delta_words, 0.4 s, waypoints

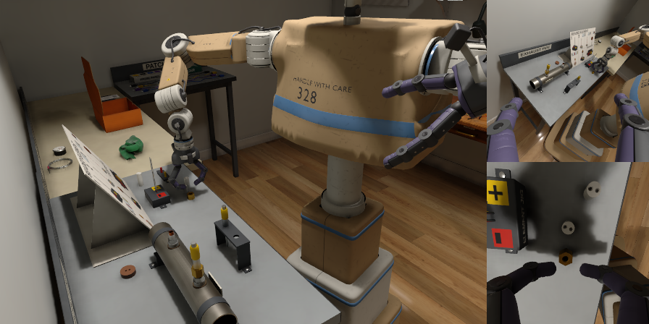R -214 619 1092, 0 100 0, 84 0 54, 29, tips 0 -23 130, 0 23 131. L 204 205 519, -72 56 42, 25 -36 90, 126, tips 0 75 146, 0 -74 147. Base. Camera 660, -3 44 90, 100 6 0

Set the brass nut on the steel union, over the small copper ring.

R left 1 down 41 near 3 tipaway 0t500500500i500500500 L right 0 B500500500
